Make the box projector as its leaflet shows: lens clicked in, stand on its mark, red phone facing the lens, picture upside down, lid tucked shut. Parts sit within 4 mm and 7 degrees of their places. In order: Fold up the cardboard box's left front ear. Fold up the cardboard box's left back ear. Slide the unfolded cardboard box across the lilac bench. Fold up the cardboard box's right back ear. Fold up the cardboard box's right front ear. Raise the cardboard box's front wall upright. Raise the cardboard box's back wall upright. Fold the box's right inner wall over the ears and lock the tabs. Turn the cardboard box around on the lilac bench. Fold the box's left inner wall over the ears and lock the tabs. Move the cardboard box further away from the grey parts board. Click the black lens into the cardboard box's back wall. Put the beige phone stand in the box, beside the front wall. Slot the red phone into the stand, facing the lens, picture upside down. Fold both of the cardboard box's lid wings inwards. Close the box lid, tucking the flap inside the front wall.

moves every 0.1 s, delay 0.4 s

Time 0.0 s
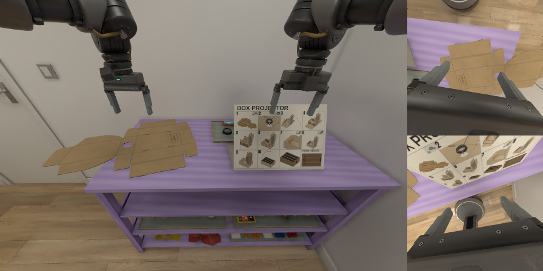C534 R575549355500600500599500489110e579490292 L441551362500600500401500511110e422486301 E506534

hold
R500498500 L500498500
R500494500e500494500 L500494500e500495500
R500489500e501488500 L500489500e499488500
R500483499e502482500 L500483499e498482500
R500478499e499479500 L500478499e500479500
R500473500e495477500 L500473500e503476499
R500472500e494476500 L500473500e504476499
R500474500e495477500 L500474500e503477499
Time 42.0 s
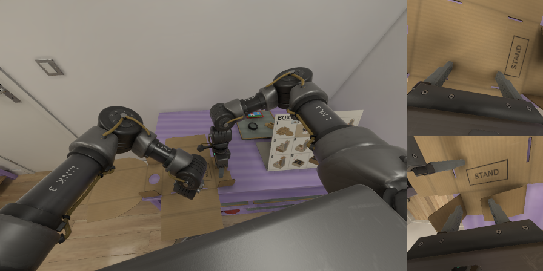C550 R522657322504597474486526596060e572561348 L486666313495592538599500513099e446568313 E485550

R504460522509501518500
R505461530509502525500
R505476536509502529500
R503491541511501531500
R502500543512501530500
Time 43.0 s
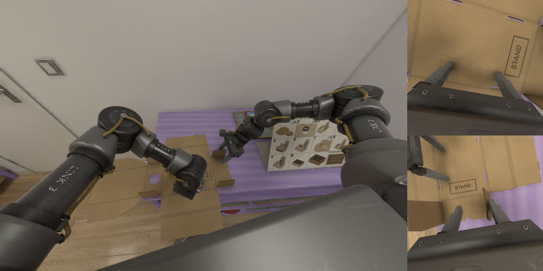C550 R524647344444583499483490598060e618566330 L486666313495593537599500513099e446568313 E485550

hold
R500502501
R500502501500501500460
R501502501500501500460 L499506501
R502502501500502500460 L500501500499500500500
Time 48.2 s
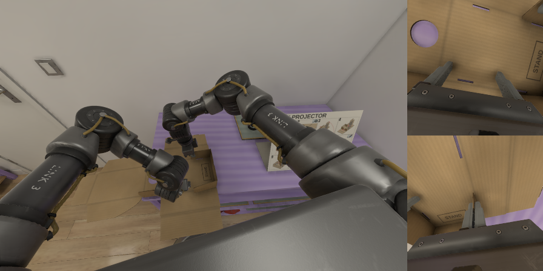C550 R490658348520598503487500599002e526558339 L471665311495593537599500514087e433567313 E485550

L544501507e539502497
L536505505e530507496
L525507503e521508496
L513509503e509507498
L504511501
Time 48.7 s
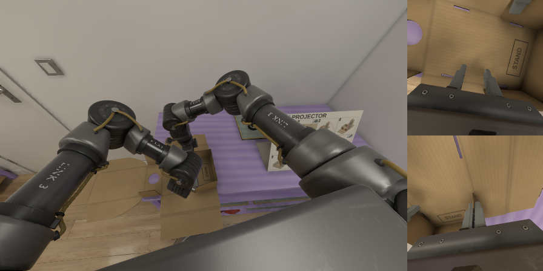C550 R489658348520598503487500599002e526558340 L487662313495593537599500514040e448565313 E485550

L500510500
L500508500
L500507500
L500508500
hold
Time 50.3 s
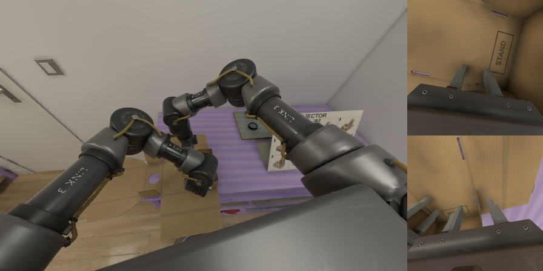C550 R487644348513599503487499599072e530547342 L496666315495593537599500514040e454569312 E485550

R439492496496500525500
R437497493497500522500e494516499
R436504489497500518500
R438511488498500514500
R446520489499500510500
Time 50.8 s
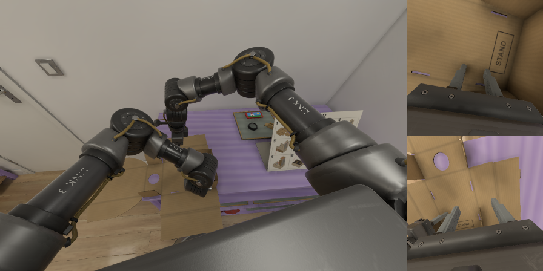C550 R465635347479598498487500599072e537546344 L495666315495593537599500514040e454569312 E485550

R457527491500500507500
R471529495500500504500
R483525498
R493516500
hold
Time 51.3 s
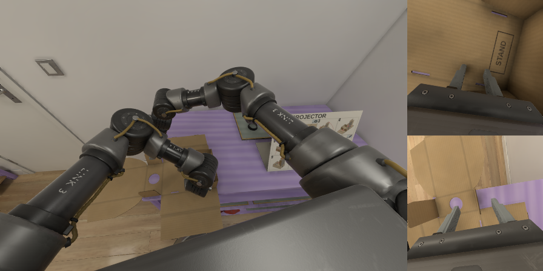C550 R437641341458591494487500599072e524558339 L496666315495593537599500514040e454569312 E485550

R500502501
hold
hold
hold
hold
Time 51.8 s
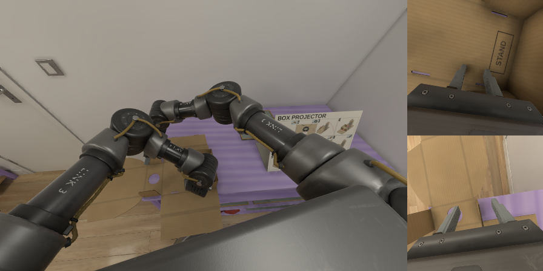C550 R432648340456590495487500599072e520563336 L496666315495593537599500514040e454569312 E485550

R501501501
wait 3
R500501501500500500460
R500501501500500500460
R500501501500500500460
R500500501499500500460
R500500501499500500460
R500501501500500500466
R500501501
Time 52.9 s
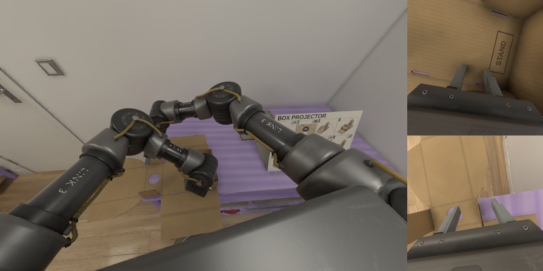C550 R432648341457590495487499599049e520564336 L496666315495593537599500514040e454569312 E485550

hold
hold
hold
R503499502
R507496502500500500500
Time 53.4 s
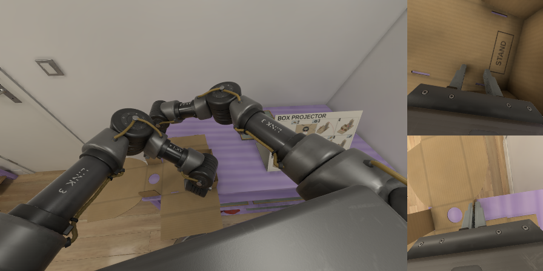C550 R432648340457590494487500599002e520564336 L496666315495593537599500514040e454569312 E485550

R514494503499500499500
R522493504499499497500
R529494504500499495500
R535496504500499493500
R538499504
R539503504499498493500
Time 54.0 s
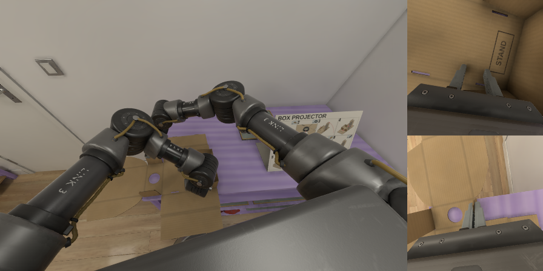C550 R435647341454589494487500599002e526563339 L496666314495593537599500513040e455569312 E485550

R539508504499497493500
R539512504500497493500
R539518504500497492500
R537524504501497492500
R535529504501498491500
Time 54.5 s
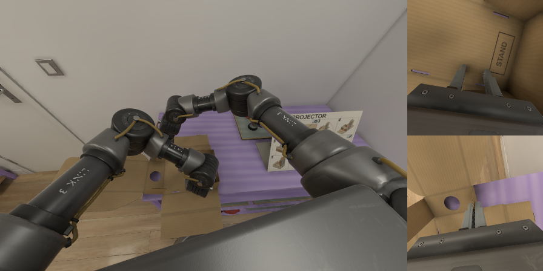C550 R450645343456590495489500599003e539562344 L497666314496593537599499514040e454569312 E485550

R530532503e506508500
R524533502501498492500e500508499
R519532502
R512527501501499493500
R506521500
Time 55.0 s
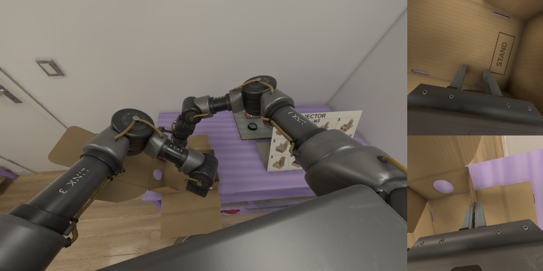C549 R464651346459591495488500599002e550565346 L496667315495593538599499514039e453569312 E485550

R502515499
R500512499500499495500
hold
hold
hold
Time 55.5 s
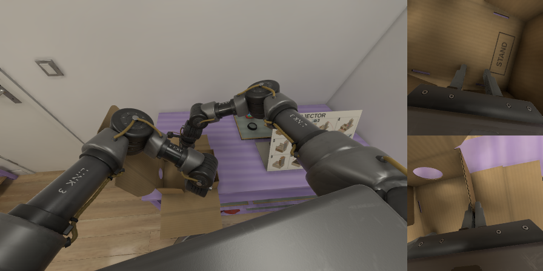C550 R470659347462592495487500599003e551568346 L496666315495593537599499514039e453569312 E485550

L499503501499501501540
L501498501499503501540
L497496500500503500540
L489496499500501500540
L481498498500500500535
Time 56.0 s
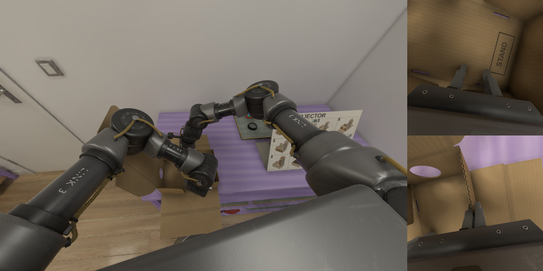C550 R471660347463593495487500599002e551568346 L496666315495593537599500513040e453569312 E485550

L477500497
R500507499 L479502498
L483504499
L490507500
L495509500
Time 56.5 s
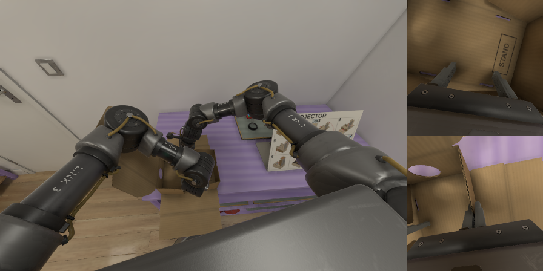C550 R471660346464593495486500599002e551568346 L491664313496593537599500511089e448567313 E485550

L499508500
L500509501
R500507499 L500509501
hold
hold
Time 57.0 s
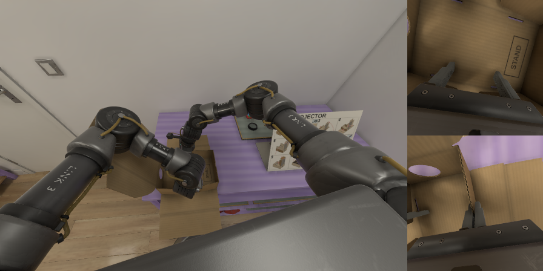C550 R471660346463593495486500599002e551568346 L486666313496593537599500511089e444569313 E485550

R500506499500499497540
R501504499500499497540
R504497500500499497540
R506485502500500498540
R511470504500500498540
R515462507500500498540
R516462517500501497540e511466504
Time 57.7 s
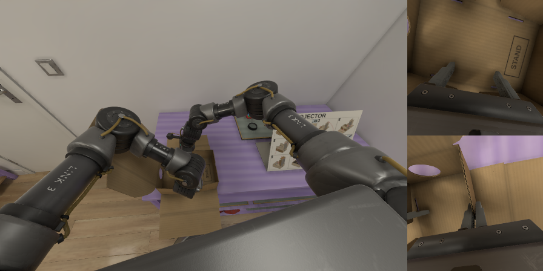C550 R472660346465594495486500599026e551567346 L486666313496593537599500511089e445569313 E485550

R516470528500501495540
R514485541500501492500
R513500550500502490500
R513515552499502489500
R514527548499501490500
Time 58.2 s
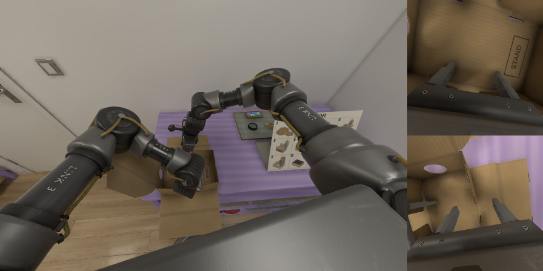C550 R478645351468595496487500599091e556554348 L486666313496593537599500511089e444569313 E485550

R513536538499500491500
R511539529499500493500
R507534517499500495500
R504525510
R501515505
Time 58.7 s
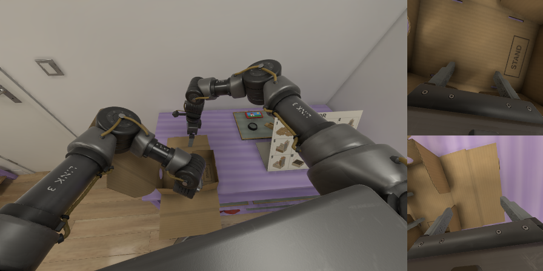C550 R485649374484599495489504599110e541556345 L486666313496593537599500511089e445569313 E485550

R501508503
R500504501
hold
hold
hold
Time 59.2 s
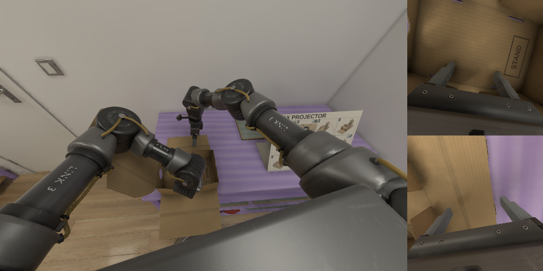C550 R488661380490599493490506599110e532565341 L486666313496593537599500511089e445569313 E485550

R500508499500500499500
R500515497
R500517497
R500513498
R501507495
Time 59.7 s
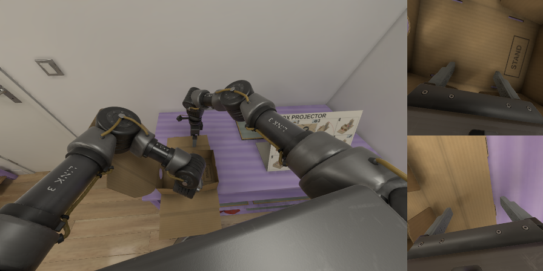C550 R488662380490599494490505599110e531566341 L486666313496593537599500511089e445569313 E485550

R501503493
R501502491
R501501492
R500498493
R500495493
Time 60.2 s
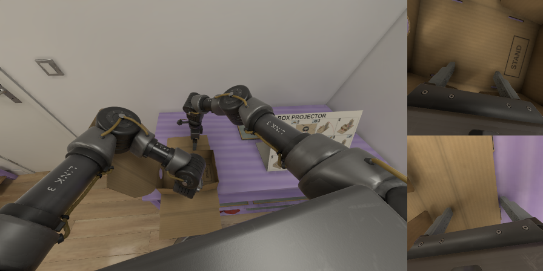C550 R488667377491599495490504599110e533569341 L486666313496593537599500511089e445569313 E485550

R499492493
R500489492497499500500
R500486490e505485504
R500483489495499500500e503482504
R500480487494499499500e501484503
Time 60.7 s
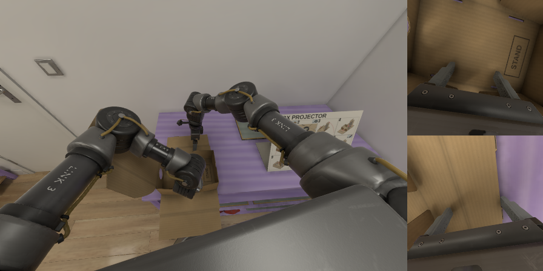C550 R488665376490599496490503599110e536566342 L486666312496593536599500510089e445569313 E485550

R500478485493499499500
R501478482492499499500
R501482484493499501500
R499496500496500506500
R497513520500500511500
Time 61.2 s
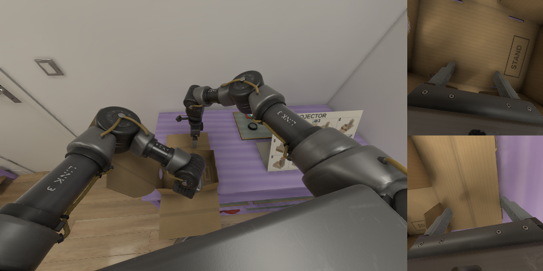C550 R489655374491599492489507599110e538558344 L486666313496593536599500510089e444568313 E485550

R496532534502501513500
R496540536503501513500
R497530524502501509500
hold
R499502503501500501500
